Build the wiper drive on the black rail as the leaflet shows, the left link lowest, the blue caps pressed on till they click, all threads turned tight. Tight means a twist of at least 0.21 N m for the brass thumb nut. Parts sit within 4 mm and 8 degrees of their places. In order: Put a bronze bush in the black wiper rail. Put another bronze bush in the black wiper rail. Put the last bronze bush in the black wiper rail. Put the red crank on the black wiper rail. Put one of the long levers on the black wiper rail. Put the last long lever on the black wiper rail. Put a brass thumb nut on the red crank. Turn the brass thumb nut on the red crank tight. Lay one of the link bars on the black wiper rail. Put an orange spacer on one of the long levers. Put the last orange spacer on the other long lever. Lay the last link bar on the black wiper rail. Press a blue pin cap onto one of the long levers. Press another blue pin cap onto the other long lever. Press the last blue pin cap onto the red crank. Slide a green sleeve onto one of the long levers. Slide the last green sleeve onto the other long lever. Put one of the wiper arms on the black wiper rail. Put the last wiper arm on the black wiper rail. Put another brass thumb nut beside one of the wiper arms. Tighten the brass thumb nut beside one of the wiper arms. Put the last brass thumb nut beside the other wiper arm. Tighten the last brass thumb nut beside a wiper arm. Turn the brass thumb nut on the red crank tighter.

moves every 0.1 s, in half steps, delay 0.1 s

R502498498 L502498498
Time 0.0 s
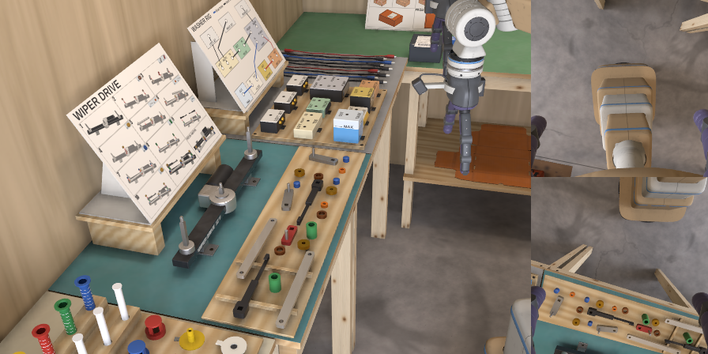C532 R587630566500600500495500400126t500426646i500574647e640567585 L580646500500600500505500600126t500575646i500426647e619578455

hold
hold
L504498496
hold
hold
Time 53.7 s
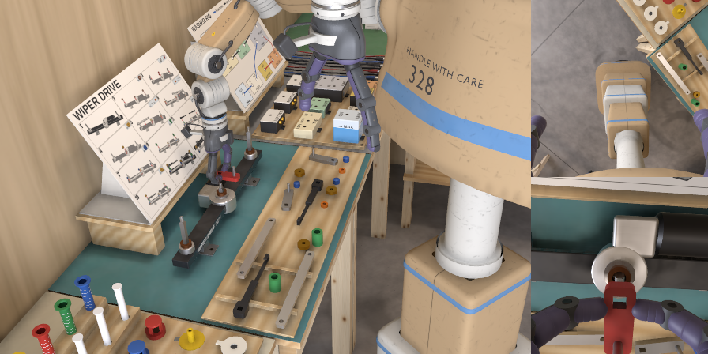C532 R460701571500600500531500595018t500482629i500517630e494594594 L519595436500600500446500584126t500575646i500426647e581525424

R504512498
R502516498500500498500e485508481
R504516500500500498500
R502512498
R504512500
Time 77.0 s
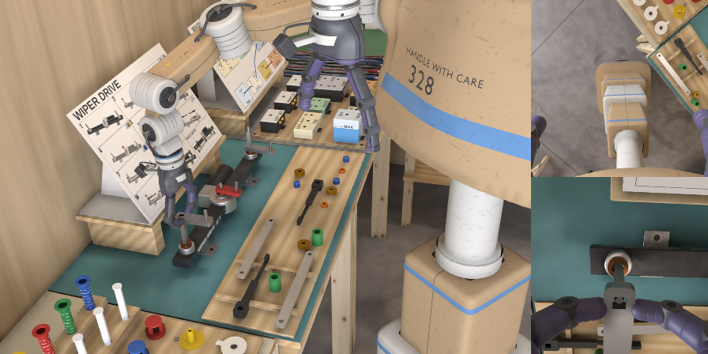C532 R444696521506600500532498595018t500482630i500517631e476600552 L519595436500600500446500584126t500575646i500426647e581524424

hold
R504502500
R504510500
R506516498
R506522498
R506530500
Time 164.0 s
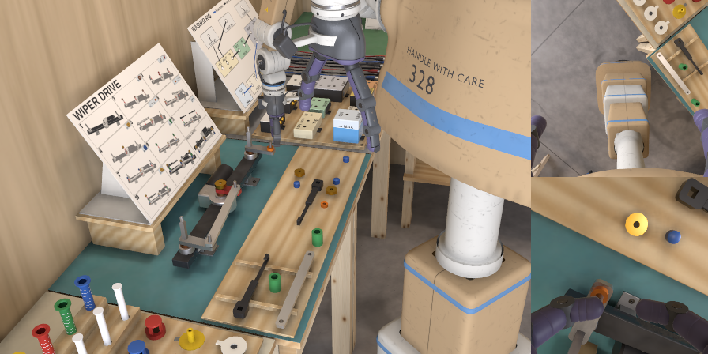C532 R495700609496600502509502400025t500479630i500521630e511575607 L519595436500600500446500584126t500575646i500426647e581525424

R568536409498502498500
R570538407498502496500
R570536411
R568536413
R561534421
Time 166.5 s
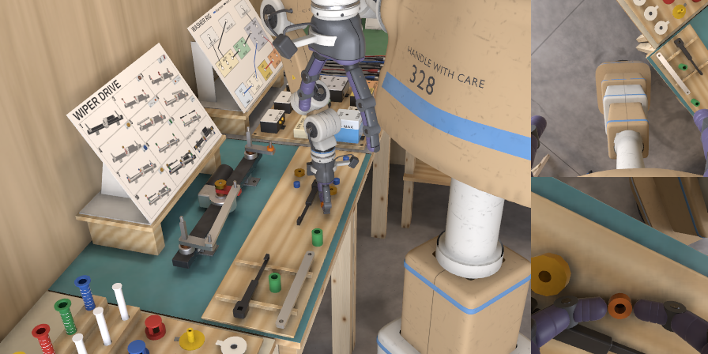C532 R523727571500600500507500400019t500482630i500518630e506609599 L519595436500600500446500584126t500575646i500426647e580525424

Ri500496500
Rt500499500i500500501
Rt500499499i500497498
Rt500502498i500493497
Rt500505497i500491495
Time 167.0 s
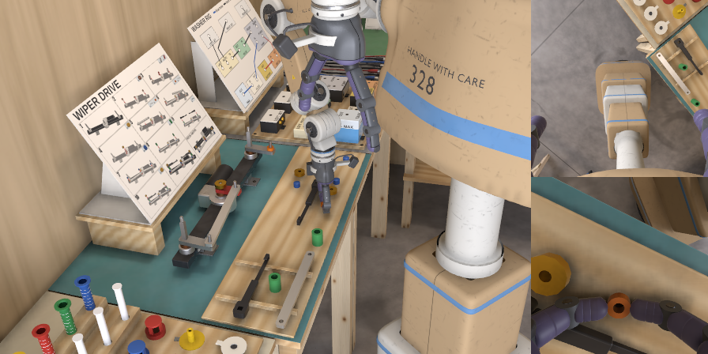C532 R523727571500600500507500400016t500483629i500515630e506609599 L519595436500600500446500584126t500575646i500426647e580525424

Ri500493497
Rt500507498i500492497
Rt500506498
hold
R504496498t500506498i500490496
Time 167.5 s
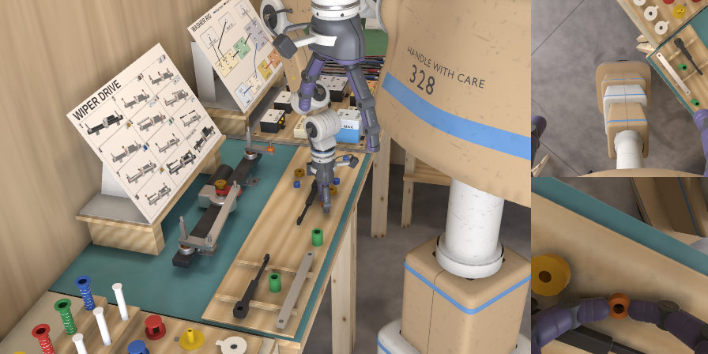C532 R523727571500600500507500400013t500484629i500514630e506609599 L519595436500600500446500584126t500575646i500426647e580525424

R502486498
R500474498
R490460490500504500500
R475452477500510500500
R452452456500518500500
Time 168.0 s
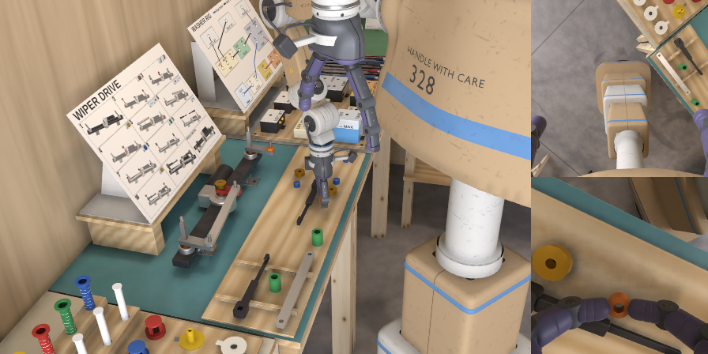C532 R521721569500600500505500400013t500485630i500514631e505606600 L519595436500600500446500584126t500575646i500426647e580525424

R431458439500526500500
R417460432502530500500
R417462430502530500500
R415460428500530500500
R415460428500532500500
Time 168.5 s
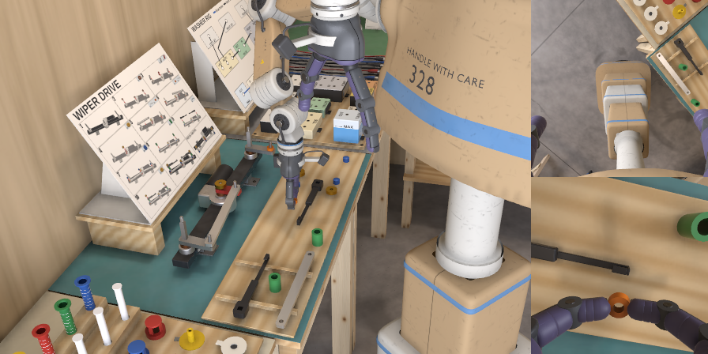C532 R501711553500600500481500402013t500485630i500514631e500604596 L519595436500600500446500584126t500575646i500426647e580525424

R417462430502532498500
R417460428502532498500e455512438
R415460426502532500500
R417460428500530502500
R421460429500530500500e459498426
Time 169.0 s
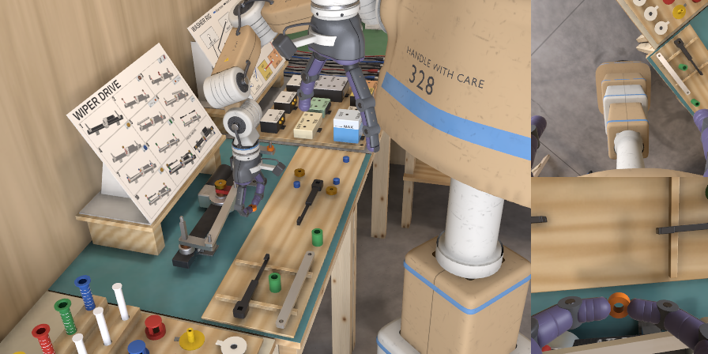C532 R478701534500600500453500412013t500485630i500514631e489607582 L519595436500600500446500584126t500575646i500426647e581525424

R421464431500530500500e455482418
R431478439502526502500e463482422
R442492449502520502500
R461504466500514502500
R479508481500508502500
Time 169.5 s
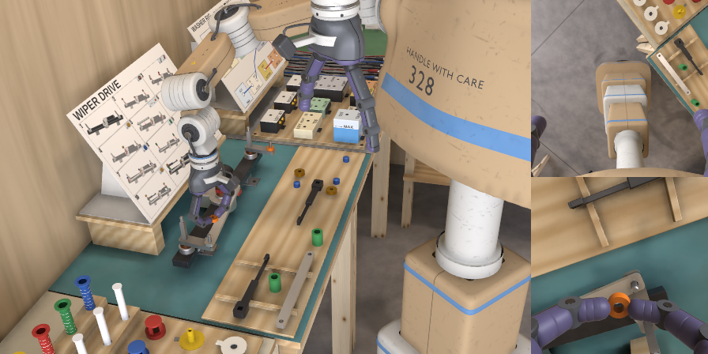C532 R458696519501600500434501425013t500485630i500514631e479605563 L519595436500600500446500584126t500575646i500426647e581525424

R492506492500504502500
hold
hold
hold
R504504500500500502500
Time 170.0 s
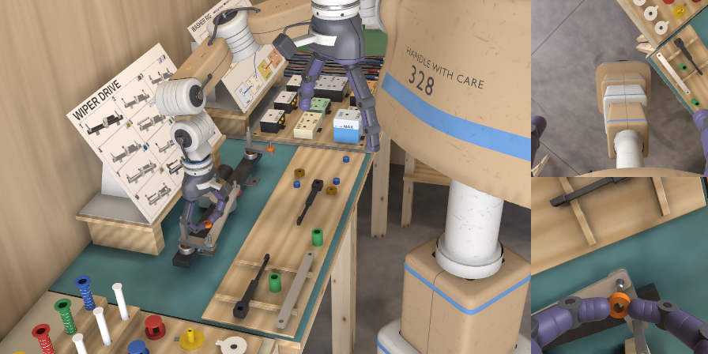C532 R456697517500600500432500427013t500485630i500514631e479606560 L519595436500600500446500584126t500575646i500426647e581525424

R504514500
R504520498502500504500
R504522500
R504518500
R502514500500500502500
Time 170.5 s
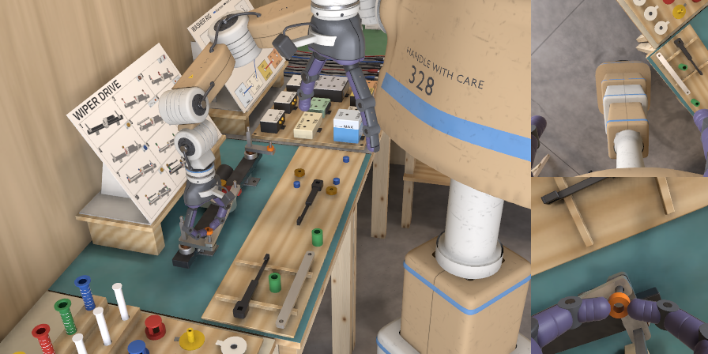C532 R456702517498600501432499427013t500485630i500514631e479608559 L519595436500600500446500584126t500575646i500426647e581525424

R502510500
R504508500
R504504500
hold
hold
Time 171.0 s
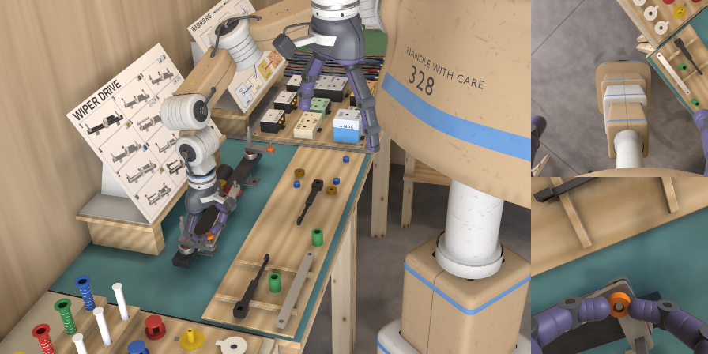C532 R456705517498600501432499427013t500485630i500514631e480610558 L519595436500600500446500584126t500575646i500426647e581525424

hold
R502502500
R502506500
R502510500
R502510500
hold
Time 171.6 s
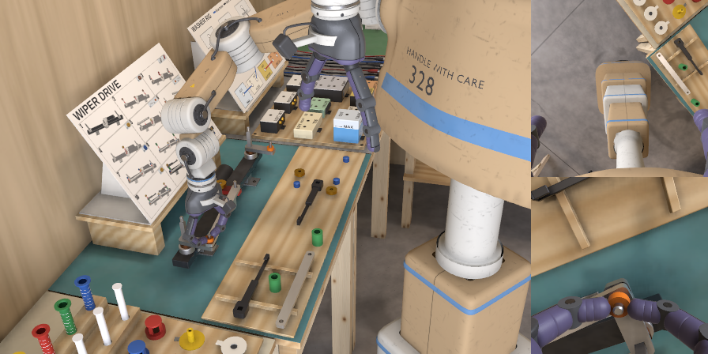C532 R456708517498600501432499427013t500485630i500514631e480611557 L519595436500600500446500584126t500575646i500426647e581525424

hold
hold
Rt500503498i500495497
Rt500500499i500499500
Rt500498500i500502500
Rt500496500i500504500
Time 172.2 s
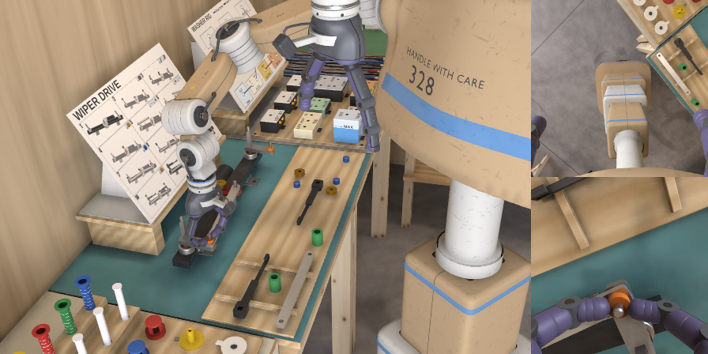C532 R456708517498600501432499427014t500484630i500514631e480611557 L519595436500600500446500584126t500575646i500426647e581525424

Rt500494501i500507500
Ri500507500
Rt500496500i500506500
Rt500497500i500503500
Ri500499500
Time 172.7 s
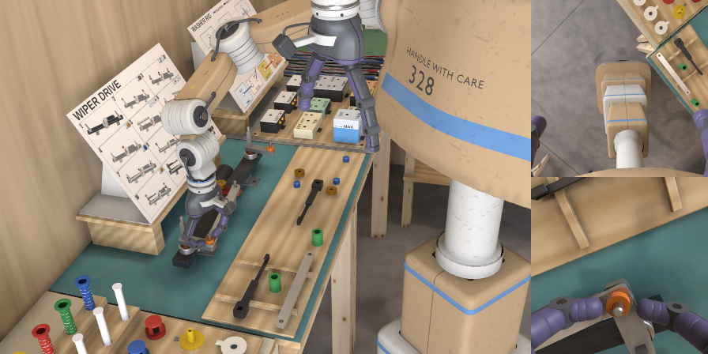C532 R456708517498600501432499427027t500478630i500522630e480611557 L519595436500600500446500584126t500575646i500426647e581525424

hold
Rt500499501
Rt500500501
hold
R504490500t500501501
R504480500
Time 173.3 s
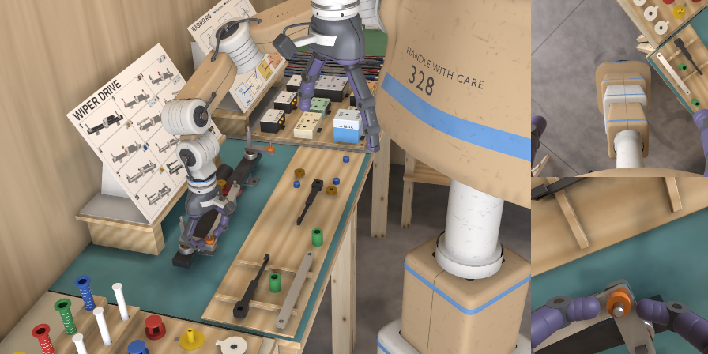C532 R456708517498600501432499427028t500476630i500521630e480611557 L519595436500600500446500584126t500575646i500426647e581525424

R506468498500496500500t500502500
R512458497502490500500
R526464491502474500500
R543484486500452498500
R557502480500436498500
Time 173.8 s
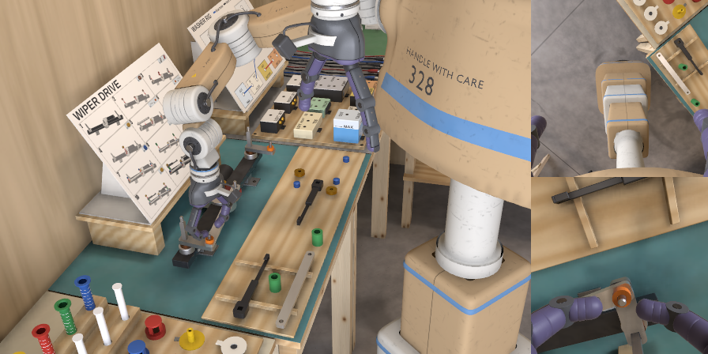C532 R459701516497600501443499418026t500478630i500521630e479608559 L519595436500600500446500584126t500575646i500426647e581525424

R565512479502428498500e499504486
R569516477502422498500e499506480
R569516477502422498500e499508480
R571516475500422498500t500499499i500501500
R569516477500422498500
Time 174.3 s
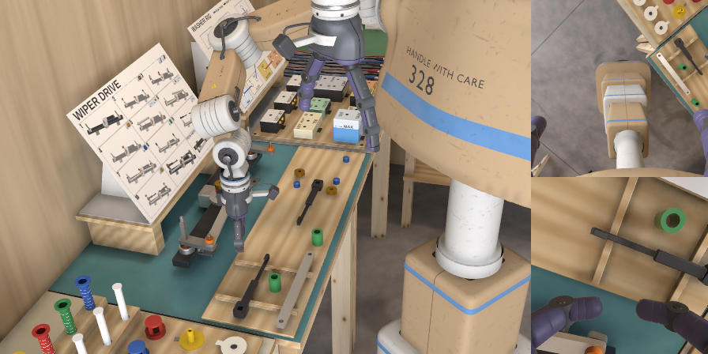C532 R476705510498600501507501400026t500478630i500521630e479609557 L519595436500600500446500584126t500575646i500426647e581525424

R569516477500422498500t500499500
R569516477500422498500
R569518477500422498500
R569518477500424500500
R563518479500430500500
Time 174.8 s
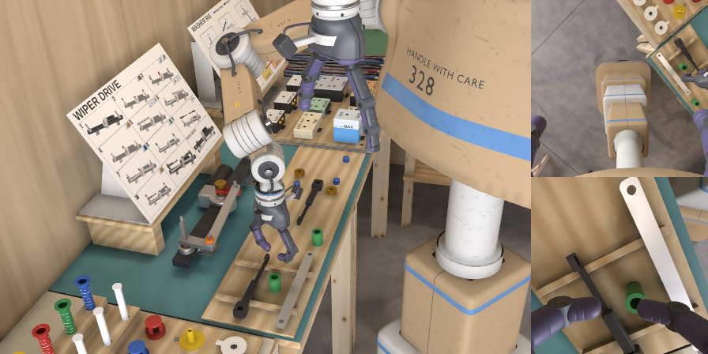C532 R493710504500600500571500430028t500477630i500522630e480614549 L519595436500600500446500584126t500575646i500426647e581525424

R555520480500438500500
R543518486500454500500e507512468
R526514493500472500500
R514506495500486500500
hold
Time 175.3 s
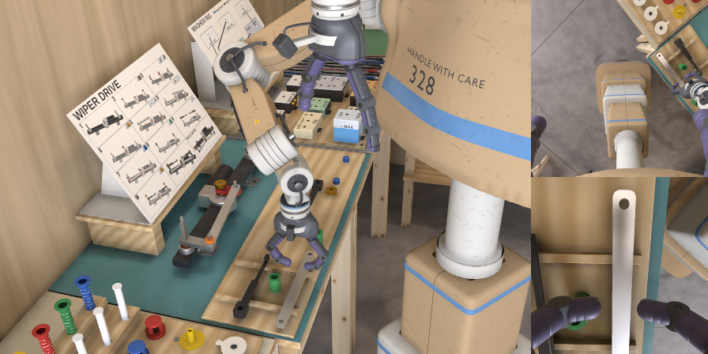C532 R504715500500600500594500467028t500477630i500522630e482618541 L519595436500600500446500584126t500575646i500426647e581525424

R502498500
R502498500500500500500
hold
hold
R502506500
R502520500
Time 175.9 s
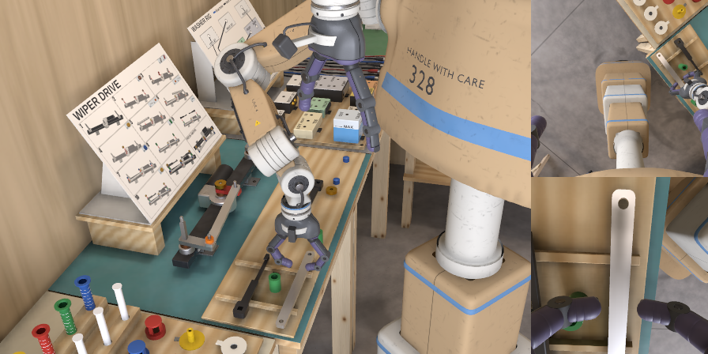C532 R504716500500600500595500468028t500477630i500522630e482619541 L519595436500600500446500584126t500575646i500426647e581525424

R502532500
R504538500
R504530500
R504518500
hold
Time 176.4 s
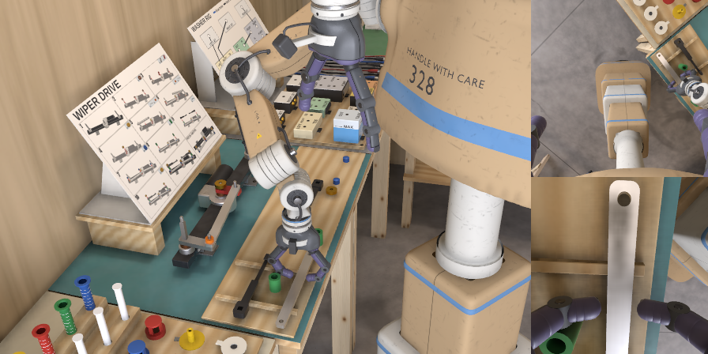C532 R504724500500600500595500468028t500477630i500522630e485623540 L519595436500600500446500584126t500575646i500426647e581525424

R502500500
hold
Rt500506500i500495500
hold
Ri500495500
Rt500503500i500495500
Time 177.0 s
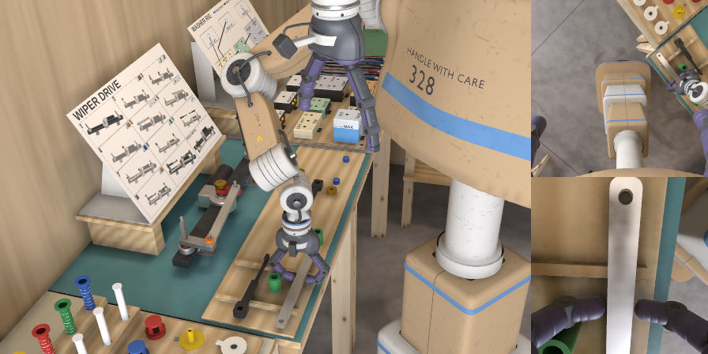C532 R504725500500600500595500468021t500482630i500519631e485624540 L519595436500600500446500584126t500575646i500426647e581525424

Rt500498500i500499500
Rt500505496i500489494
Rt500513491i500478485
Rt500518488i500473480
Ri500475482
Rt500518489i500474483
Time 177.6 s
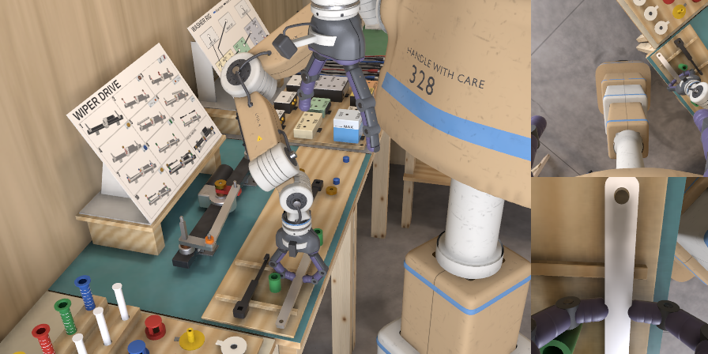C532 R504725500500600500595500468014t500484628i500514628e485624540 L519595436500600500446500584126t500575646i500426647e580525424

hold
Rt500518489
hold
R502494500
R502484500
R502470502
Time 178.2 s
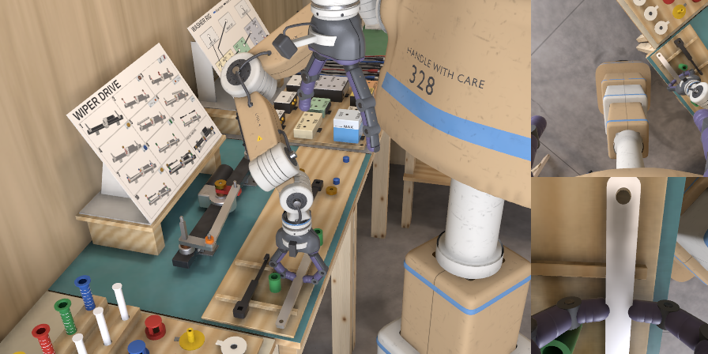C532 R504725500500600500595500468013t500484629i500514629e485623540 L519595436500600500446500584126t500575646i500426647e581525424

R501452512
R497444530
R489450568500502500500
R484460601500504500500
R481466621502504500500e501454622
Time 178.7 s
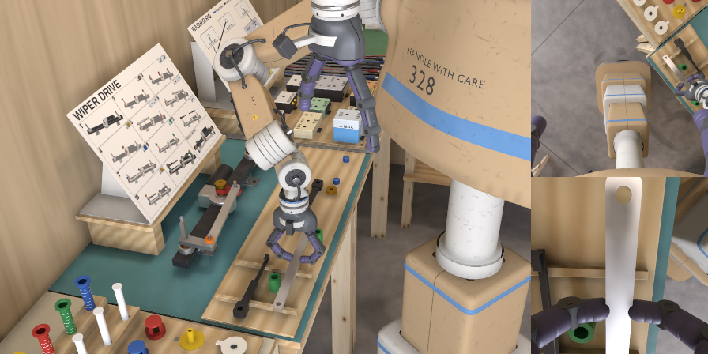C532 R503714507500600500594500467013t500484629i500514629e482617549 L519595436500600500446500584126t500575646i500426647e580525424

R481468623502504498500e515448627
R481468625500504498500e531440627
R479468625500504500500
R481468621500504500500
R481466627500504500500
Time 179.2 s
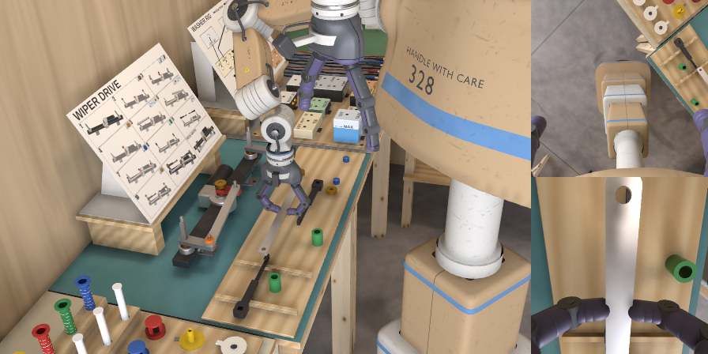C532 R497706540500600500593500464013t500484629i500514629e488603583 L519595436500600500446500584126t500575646i500426647e581525424

R481468625500504500500
R479468625502504500500
R477466627502504500500
R479468621500504502500
R483482607
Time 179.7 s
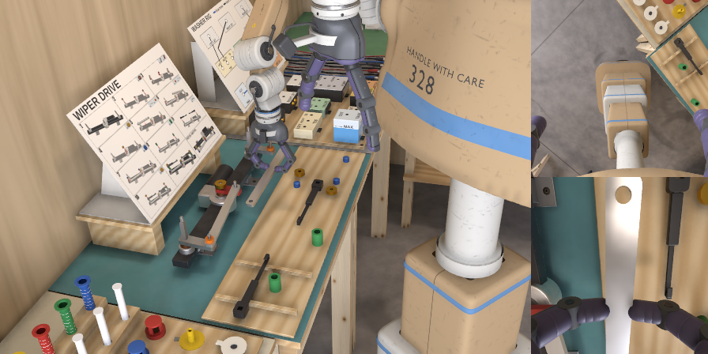C532 R491698574501600500592500460013t500484629i500514629e509587606 L519595436500600500446500584126t500575646i500426647e581525424

R486496591500502500500e531488517
R489506568502502500500e510500504
R494508538e502504502
R499504516e496502498
hold
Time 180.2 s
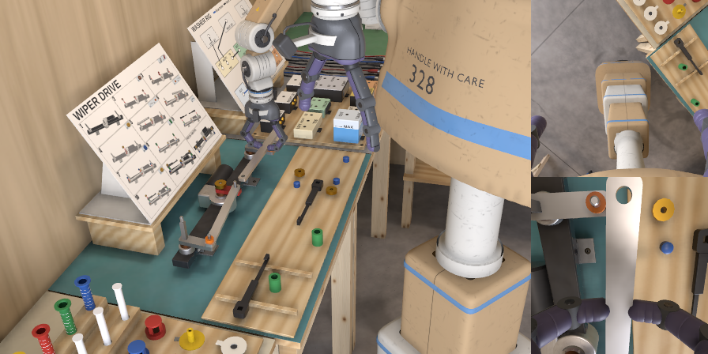C532 R487698596500600500591500459013t500484629i500514629e516582610 L519595436500600500446500584126t500575646i500426647e580525424

hold
hold
hold
R498502502494502502500
R490504506488502505500
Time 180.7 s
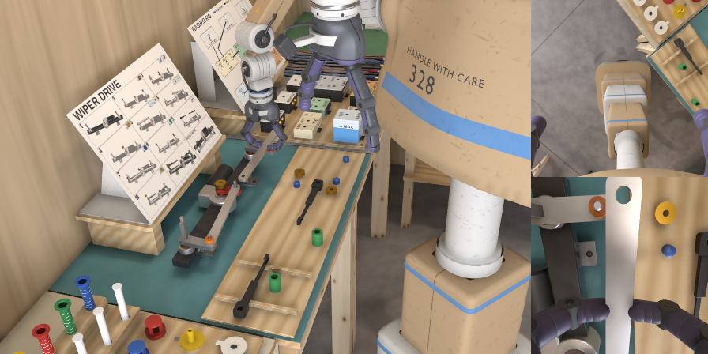C532 R487698596500600500591500458013t500484629i500514629e516582610 L519595436500600500446500584126t500575646i500426647e581525424

R482508509484502509500
R478510509480500511500
R484512505484500507500
R494510504492500506500
R500508500496500504500
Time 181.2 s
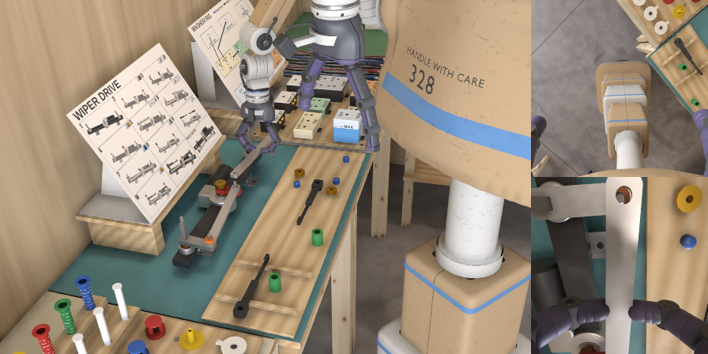C532 R482702598494599486590500457013t500484629i500514629e516583610 L519595436500600500446500584126t500575646i500426647e581525424

R502504498
R504502498
R504500498498502502500
R506498500
R506498502
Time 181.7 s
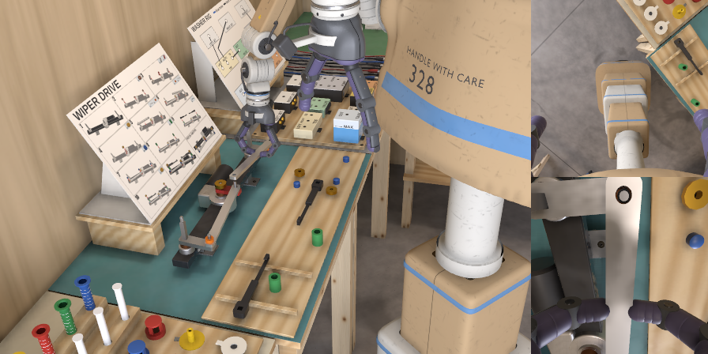C532 R482704598492598484590500457013t500484629i500514629e515584609 L519595436500600500446500584126t500575646i500426647e581525424

R504498502498500500500
R502498502498498500500
R502500500
R502500498502500500500
R502500496504500500500
